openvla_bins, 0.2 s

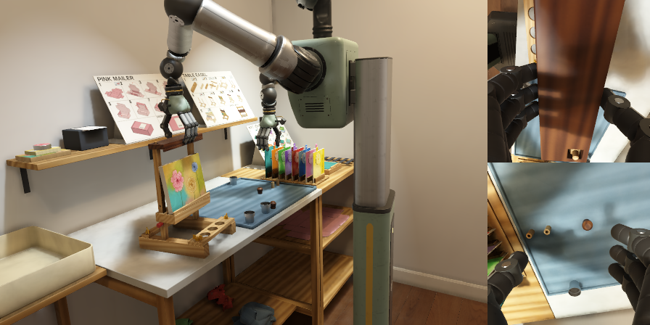R 127 -81 1840, 6 97 22, -68 20 -70, 86, tips 0 -53 145, 23 50 147, 0 51 147, -23 51 147. L -221 -83 1344, 8 97 21, -90 -2 43, 56, tips 0 38 145, 23 -36 147, 0 -35 146, -23 -35 147. Base. Camera 560, -6 -98 -21

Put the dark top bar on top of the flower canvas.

128 128 128 128 128 128 175 128 128 128 128 128 128 128 128 128 128 128 128 128 131 128 128 128 128 84 128 128 128 128 128 128 128 128 128 128 128 128 128 128 128
